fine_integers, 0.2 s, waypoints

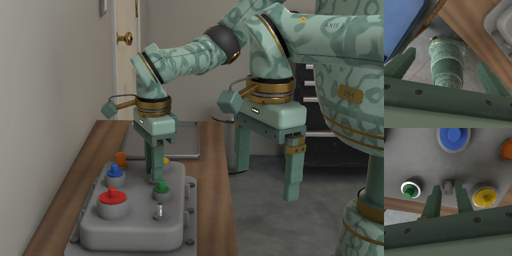R 430 -222 88, 0 0 -100, -9 -100 0, 25. L 397 91 191, 0 0 -100, 0 -100 0, 110. Base. Camera 868 689 525, -47 -82 -33, -87 49 1
42992,-22243,8766,31371,-1474,-52,2528,39712,9058,19070,-31414,1,11,11000,0,0,0

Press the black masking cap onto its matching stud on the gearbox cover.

42954,-22374,10024,31370,-1473,-48,2528,39679,9053,19059,-31415,0,7,11000,3,6,1
